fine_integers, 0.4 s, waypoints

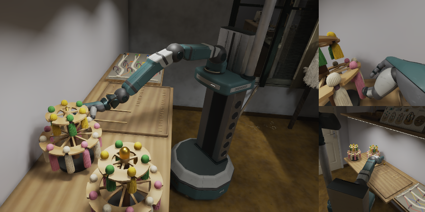R 928 85 88, 66 57 -49, 72 -67 19, 21, tips 16 22 124, 15 72 125, 7 44 74. Base. Camera 1049 901 658, -47 -72 -51, -85 52 6
92812,8480,8848,-22502,-11301,-14251,2071,1570,2204,12401,1495,7191,12518,661,4358,7381,0,0,0

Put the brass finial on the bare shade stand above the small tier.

85033,-5149,11650,-25141,-11770,-12322,2141,1579,2167,12403,1481,7227,12497,659,4369,7404,-2,0,0
